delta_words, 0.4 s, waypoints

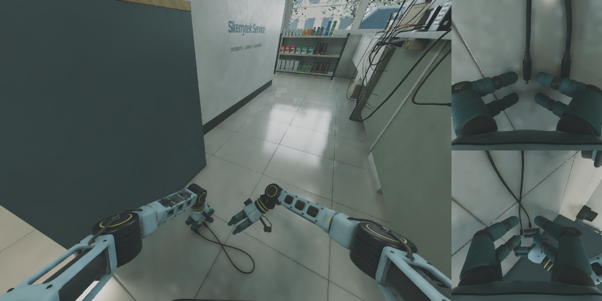R 40 645 326, -71 66 -24, -49 -71 -51, 23, tips 19 -20 131, 19 19 131, -19 19 131, -19 -19 131. L -122 745 401, 0 100 0, -69 0 -72, 23, tips 19 19 109, 19 -19 109, -19 -20 109, -19 20 109. Base. Camera 740, 0 60 80, 100 0 0

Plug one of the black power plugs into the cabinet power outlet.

R open 1t500500500i500500500m500500500r500500500 L down 4 close 1t500500500i500500500m500500500r500500500 B500500500
